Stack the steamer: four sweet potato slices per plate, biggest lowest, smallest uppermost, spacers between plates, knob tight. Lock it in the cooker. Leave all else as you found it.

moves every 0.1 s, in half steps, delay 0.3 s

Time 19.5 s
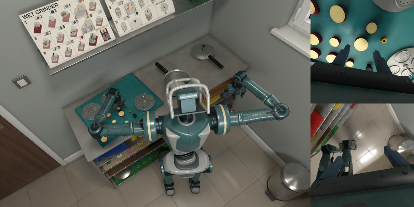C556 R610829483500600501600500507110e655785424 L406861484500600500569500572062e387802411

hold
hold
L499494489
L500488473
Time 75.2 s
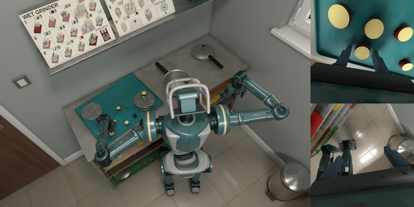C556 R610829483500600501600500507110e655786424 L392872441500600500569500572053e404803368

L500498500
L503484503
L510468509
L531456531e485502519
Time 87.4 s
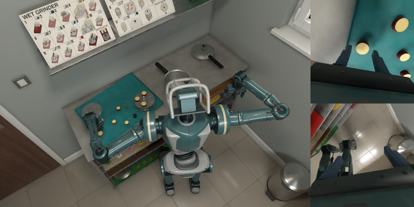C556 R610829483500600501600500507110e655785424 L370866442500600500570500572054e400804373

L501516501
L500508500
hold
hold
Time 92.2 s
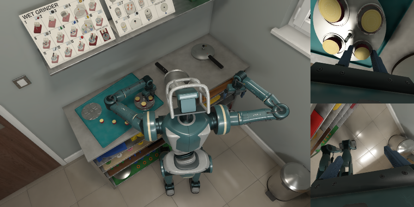C556 R610829483500600501600500507110e655785424 L462862511500600500569500572047e404804464

L470424494500500500500
L446430489
L423452484
L406478482
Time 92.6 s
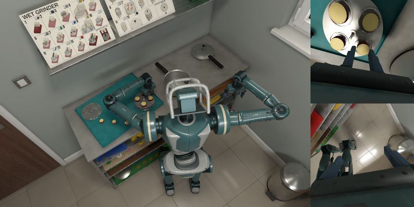C556 R610829483500600501600500507110e655785424 L460853511500600501570500572029e403802463

L401502481e464500430
L401522481
L404534481
L408546482
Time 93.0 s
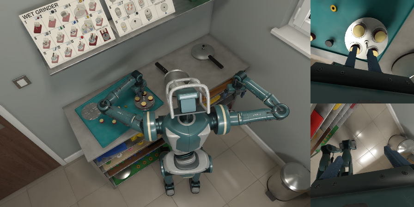C556 R610829483500600501600500507110e655785424 L446844508500600501569500572027e396799452

L416554483
L426564484
L438568488
L461560492
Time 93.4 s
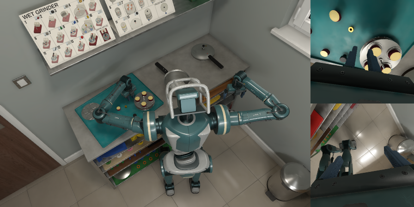C556 R610829483500600501600500507110e655785424 L424852503500600500569500572027e390801438

L481542497
L494522497
hold
hold
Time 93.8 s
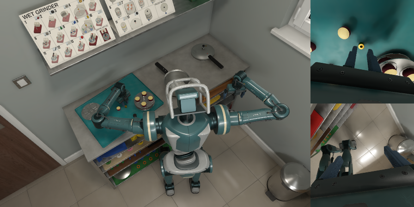C556 R610829483500600501600500507110e655785424 L413865501500600500569500572027e389804430

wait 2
L500504503500500500496
L500512503
L500522500
L500526500
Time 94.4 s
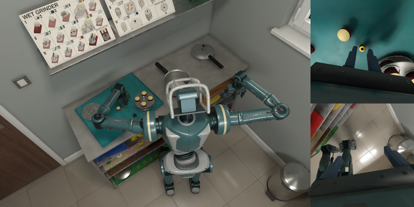C556 R610829483500600501600500507110e655785424 L412867501500600500569500572027e389804430

L500522500
L500514500
L500508497
hold
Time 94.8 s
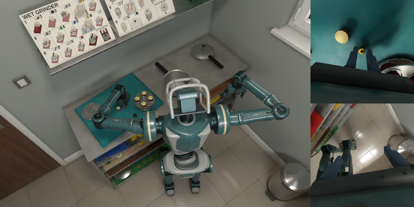C556 R610829483500600501600500507110e655785424 L412871501500600500569500572023e389805430

L500500500
L500500500500500500491
hold
L500500500
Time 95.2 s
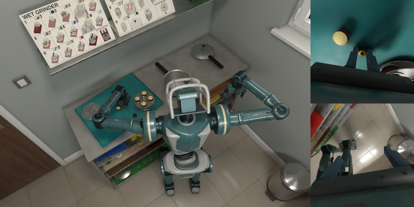C556 R610829483500600501600500507110e655785424 L412873501500600500569500572023e389805430

L500500500500500500495
L500496500
L501484501
L507466504
L527446508
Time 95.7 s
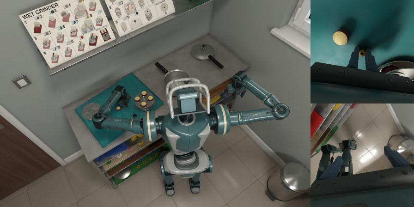C556 R610829483500600501600500507110e655785424 L412873501500600500569500572017e389805431

L552430514e504484528
L570428518e508484542
L580436521e515486552
L588444522499502499500e520486561
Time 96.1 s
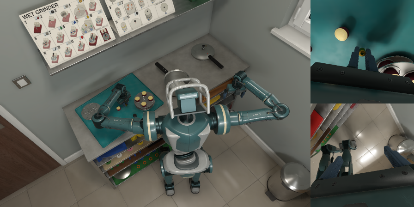C556 R610829483500600501600500507110e655785424 L414868501500600500569500572017e389804431

L591448525e526484569
L592456524e531486571
L588468522e532486564
L562488515
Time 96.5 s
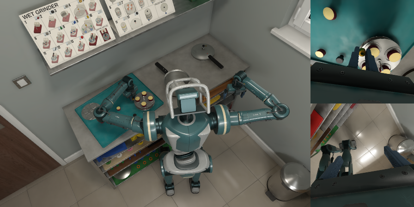C556 R610829483500600501600500507110e655785424 L431852506500600500570500572017e392801442

L534508510
L513512504
hold
hold
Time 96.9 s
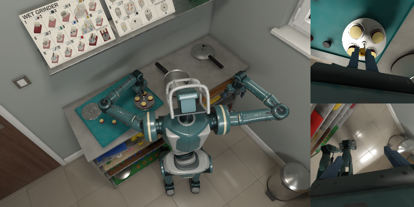C556 R610829483500600501600500507110e655786424 L448846510500600500570500571017e398798455

hold
L500502500
L499506501
L497510500
L497512500
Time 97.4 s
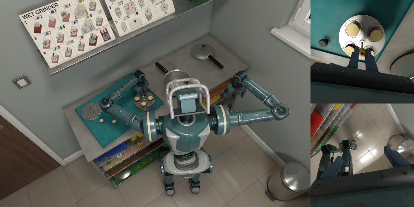C556 R610829483500600501600500507110e655786424 L450847511500600500570500571017e399799456

L500512500
L500512500
L500512500
L500512500
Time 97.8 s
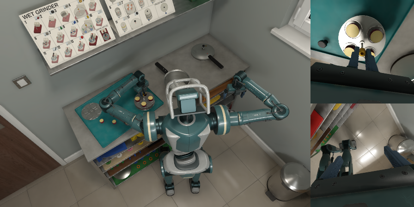C556 R610829483500600501600500507110e655786424 L449849511500600500570500571017e398799456

L500512500
L500512500
L500512500
L500512500
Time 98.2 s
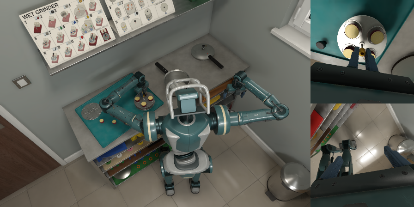C556 R610829483500600501600500507110e655786424 L449852511500600500570500571017e398800456

L500512500
L500512500
L500500500
hold
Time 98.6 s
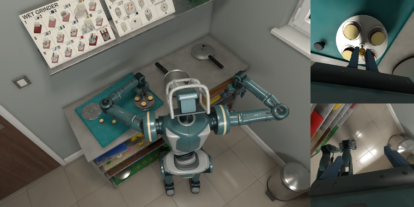C556 R610829483500600501600500507110e655786424 L450854511500600500570500571017e398801456

hold
hold
hold
hold
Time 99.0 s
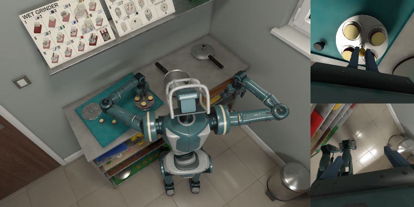C556 R610829483500600501600500507110e655786424 L450854511500600500570500571017e398801456

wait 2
L499502499
hold
L497504500
hold
L497502500501500501500
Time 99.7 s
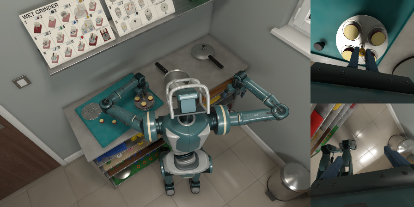C556 R610829483500600501600500507110e655786424 L450854511500600500570500571017e398801456

L497500497
hold
L500500497
L501500499
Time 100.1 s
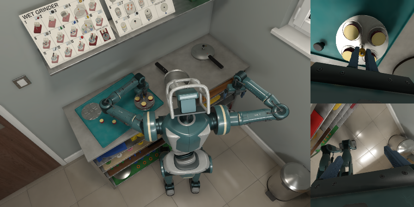C556 R610829483500600501600500507110e655786424 L449855511500600500570500571017e398802456

hold
L501500501
L500500503
L499500501
hold
